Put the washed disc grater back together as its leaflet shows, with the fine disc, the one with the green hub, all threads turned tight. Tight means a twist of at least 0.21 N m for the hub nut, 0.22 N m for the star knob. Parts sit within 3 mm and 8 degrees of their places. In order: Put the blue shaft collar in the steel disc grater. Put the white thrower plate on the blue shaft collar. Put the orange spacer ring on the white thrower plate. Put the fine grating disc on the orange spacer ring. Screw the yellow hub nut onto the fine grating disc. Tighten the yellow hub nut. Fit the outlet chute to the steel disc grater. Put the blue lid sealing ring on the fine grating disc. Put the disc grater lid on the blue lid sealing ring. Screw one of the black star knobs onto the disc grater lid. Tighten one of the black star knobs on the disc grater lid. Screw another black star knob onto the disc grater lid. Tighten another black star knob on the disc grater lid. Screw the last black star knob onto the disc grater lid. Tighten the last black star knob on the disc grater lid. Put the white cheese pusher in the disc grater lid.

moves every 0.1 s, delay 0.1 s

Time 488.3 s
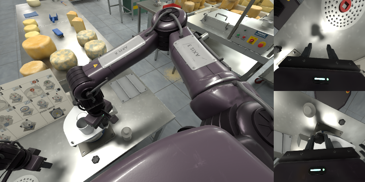C552 R464636306500600500444500417040e526541337 L396661266500600500401500517052e378556203

hold
R502499499500496500500
R502499499500476500500
R502499500500455500500e497490497
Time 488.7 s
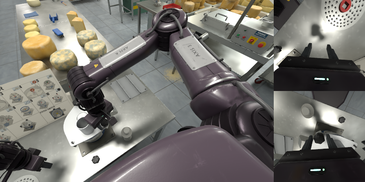C552 R465636305500600500455500411047e526541336 L396661266500600500402500517052e379556203

R501499500500445500500
R501499499500443500500
R501499499500443500500e494487495
R502500500500443500500
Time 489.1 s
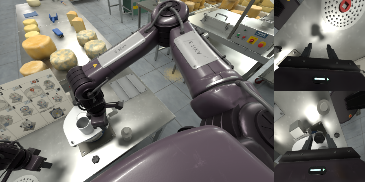C552 R465636305500600500537500407047e525535335 L396661266500600500401500517052e379556203

R502499500500444501500
R502499499500444500500e495486494
R501500499500444500500
R500499500500443501500
